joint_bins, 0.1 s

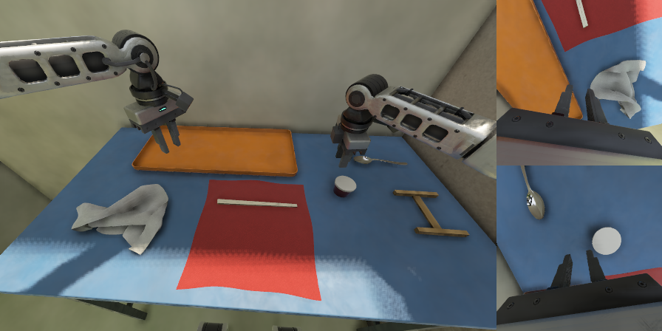R joints 74 39 -74 79 69 -94 -50, 538 -256 85, 7 -12 -99, -100 3 -7, 28. L joints 101 44 -100 90 -82 87 -78, 489 220 163, 0 0 -100, -83 55 0, 26. Torso joints 390. Base. Camera 121 3 465, 70 3 -71, 4 -100 0

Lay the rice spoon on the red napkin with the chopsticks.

131 129 125 115 128 133 114 64 126 128 127 127 127 125 140 59 128 128 128 128
